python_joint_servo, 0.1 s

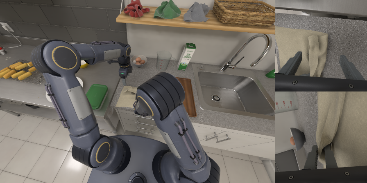R joints -64 60 -23 118 -130 44 81, 487 63 36, 89 9 -46, -46 0 -89, 14. L joints -5 31 5 86 -24 68 -70, 509 190 119, 0 0 -100, 100 1 0, 82. Torso joints 542. Base. Head 11 54. Camera 45 16 636, 58 12 -81, 20 -98 0
right.servo_j([-1.114, 1.054, -0.410, 2.056, -2.262, 0.771, 1.412])
right.gripper.move(0.014)
left.servo_j([-0.091, 0.543, 0.084, 1.506, -0.423, 1.184, -1.221])
left.gripper.move(0.082)
torso.move(0.542)
base.move(0.000, 0.000, 0.000)
head.move(0.199, 0.937)

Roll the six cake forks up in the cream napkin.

right.servo_j([-1.096, 1.030, -0.398, 2.071, -2.294, 0.748, 1.420])
right.gripper.move(0.022)
